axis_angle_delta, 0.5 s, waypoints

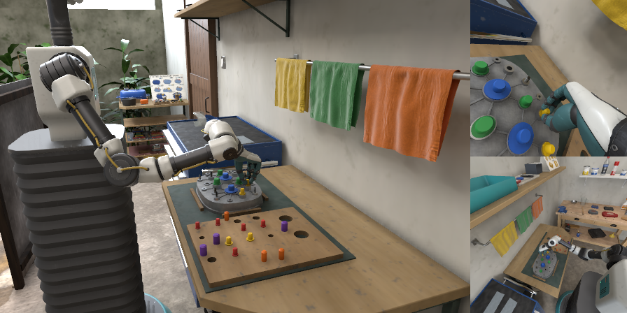R 554 -228 80, 7 3 -100, 89 45 7, 4, tips 14 37 124, 24 56 126, 7 57 125, -10 43 56, -22 42 51. Base. Camera 234 -1315 535, 24 92 -31, 97 -25 -2

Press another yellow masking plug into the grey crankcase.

position: -0.4 0.0 -2.2; gripper: 0.0; thumb: 0.2 1.7 -0.6; index: -0.3 -1.0 -0.4; middle: 0.0 -0.7 -0.3; ring: 0.0 0.0 0.0; little: 0.1 -0.1 0.1
